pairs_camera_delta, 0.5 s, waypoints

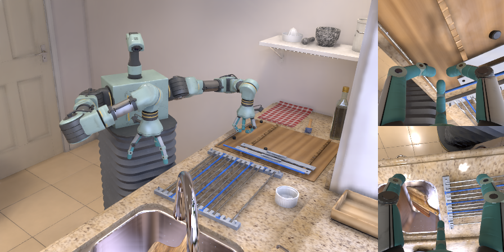R -148 105 1405, -3 90 43, 95 -10 28, 142, tips 0 -82 147, 71 41 147, -71 41 147. L 280 28 1877, -6 90 43, 80 30 -51, 23, tips 0 20 133, 17 -9 132, -17 -10 133. Base. Camera 1128, 2 -91 -42

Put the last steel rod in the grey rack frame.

R: position x=-1 y=+0 z=+0 | L: position x=-7 y=-23 z=+126 rotation rx=-0.4 ry=+1.4 rz=-1.6 grip=-1 thumb thumb_x=+0 thumb_y=+0 thumb_z=+0 index index_x=+0 index_y=+0 index_z=+0 middle middle_x=-1 middle_y=+0 middle_z=+0 | base forward=+0 left=+0 turn_left=+0.0
